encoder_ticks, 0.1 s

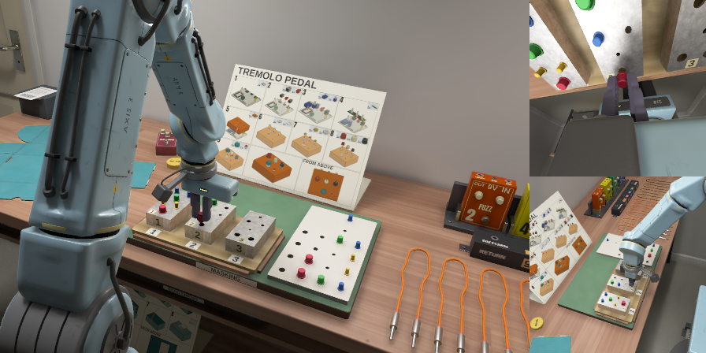R joints -9 21 -1 126 -9 37 -1, 445 61 952, 1 1 -100, -1 -100 -1, 12. Torso joints 520. Base. Camera -200 -325 1441, 82 32 -47, 39 -92 6
1943,2287,2042,3486,1948,2472,2037,12,520,0,0,2048

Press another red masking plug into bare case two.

1944,2294,2042,3486,1951,2462,2038,0,520,0,0,2048
